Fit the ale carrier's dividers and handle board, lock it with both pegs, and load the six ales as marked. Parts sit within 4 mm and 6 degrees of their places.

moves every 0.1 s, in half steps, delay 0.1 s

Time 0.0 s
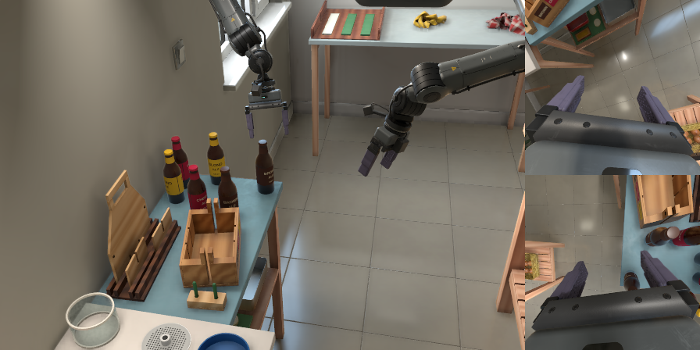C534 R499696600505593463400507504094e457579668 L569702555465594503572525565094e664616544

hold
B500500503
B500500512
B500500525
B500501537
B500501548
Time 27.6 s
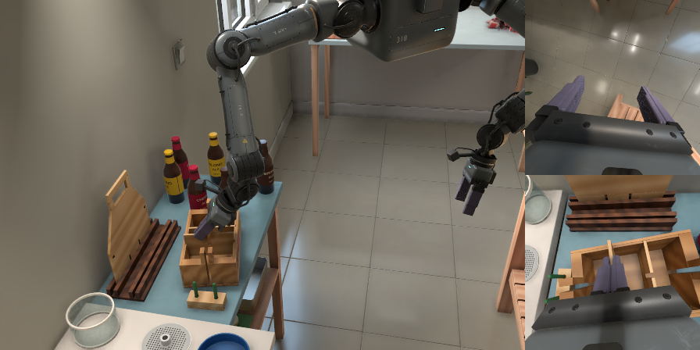C534 R445741539436577502502500600005e477621570 L635739554471594480514525596094e715652607

R500536500
R500522500
hold
hold
R500504500
hold
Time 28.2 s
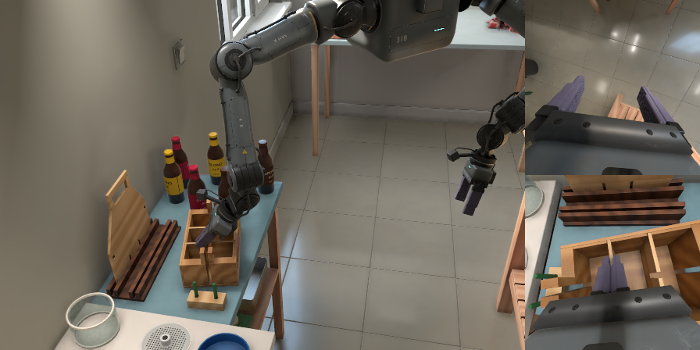C534 R445746539436576502502499600005e478626571 L635739554471594480514525596094e715652607

R500500500
hold
hold
hold
R500500500500500500515
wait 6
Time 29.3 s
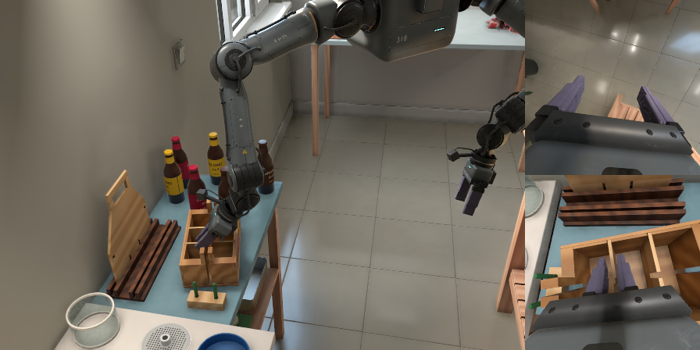C534 R445746539436576501502500600020e478626571 L635739554471594480514525596094e715652607

R506488500
R513472501500500500526
R518456498503494499500
R518444498503488499500
R504434501503478497500
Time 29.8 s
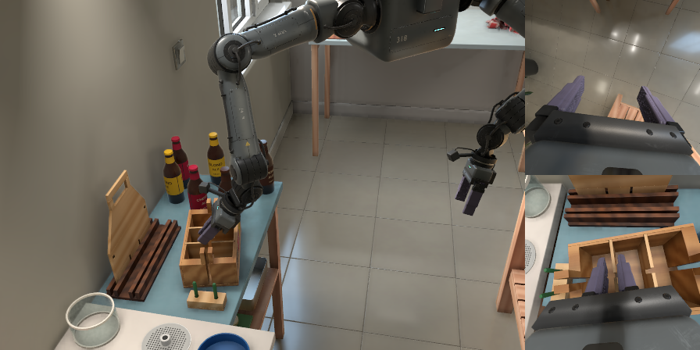C534 R448739539436577500498499600028e477620570 L635739554471594480514525596094e715652607

R485430505504470495500
R467432508506466496500
R455438510506464496500
R449442510504464495500
R444444510504464495500
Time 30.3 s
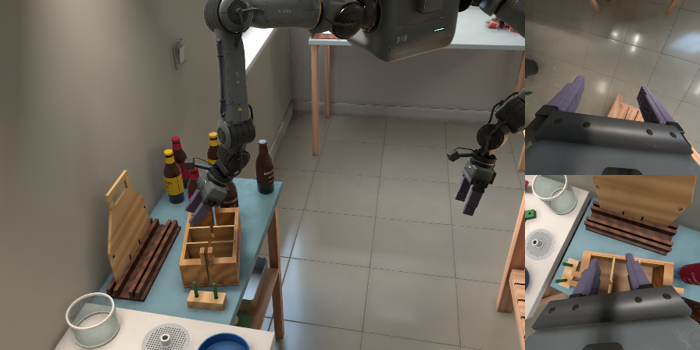C534 R439719541442580483465495594046e481589569 L635739554471594480514525596094e715652607

R443448510504464495500
R443452510504464495500
R443454510504464495500
R443456510504464495500
R443456510504464495500
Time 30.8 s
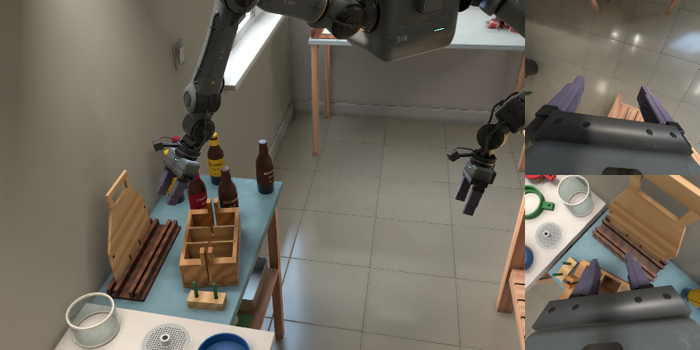C534 R424707544452583470438493578046e485579568 L635739554471594480514525596094e715652607

R444458510503464497500
R446460511503464497500
R449462510504464495500
R449462510504466495500
R449464510504466495500
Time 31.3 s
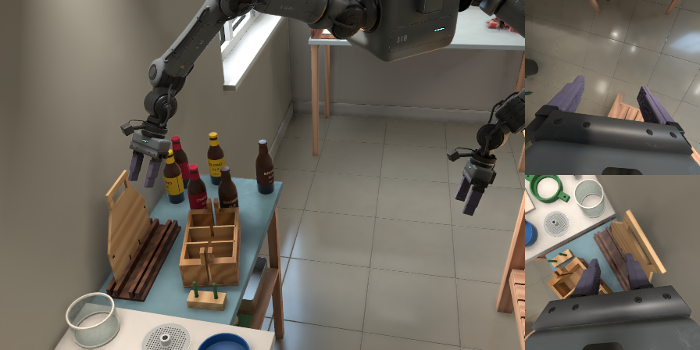C534 R409695547468586460415493552046e483580570 L635739554471594480514525596094e715652607

R453466510503464497500
R458466509503466497500
R467474507501474496500
R481482503501482496500
R493492502501490498500
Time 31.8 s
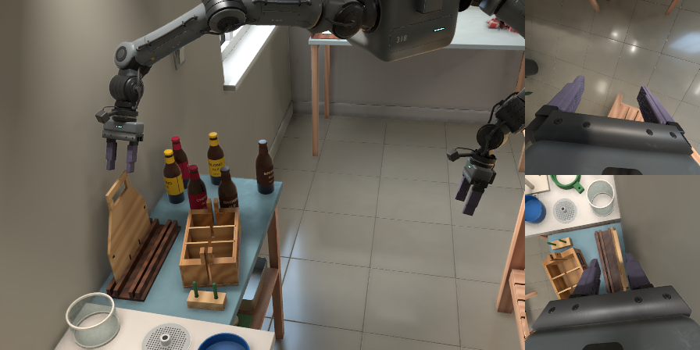C534 R398686549485588456403495523046e476593577 L635739554471594480514525596094e715652607

R496498500500496500500
hold
hold
R500512496
R497528490
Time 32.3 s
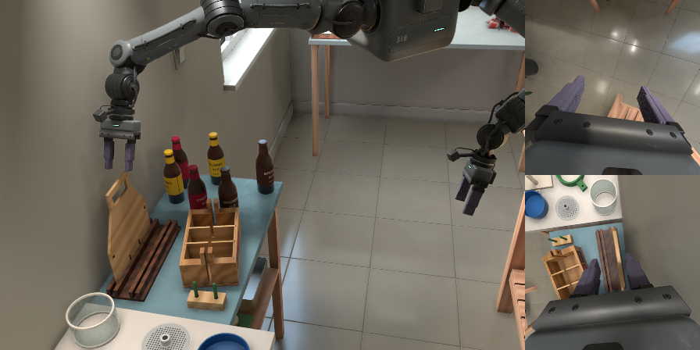C534 R397686549486588456402495522046e475595577 L635739554471594480514525596094e715652607

R497544486
R495548485
R494544487
R495534490497500501500
R498518493
